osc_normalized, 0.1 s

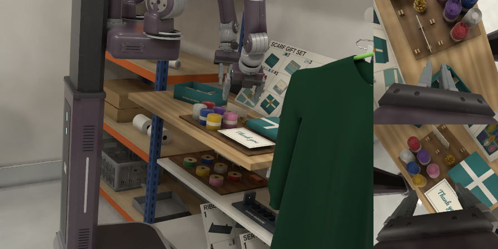R 310 -297 148, 13 48 -87, 97 -25 1, 94. L 402 24 112, -13 -35 -93, -94 34 0, 22. Base. Camera -484 -1800 568, 36 88 -30, 93 -35 10

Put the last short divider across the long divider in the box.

[0.000, 0.000, 0.000, 0.000, 0.000, 0.000, -1.00, 0.001, -0.063, 0.002, -0.003, 0.000, 0.101, 0.54, 0.000, 0.000, 0.000]
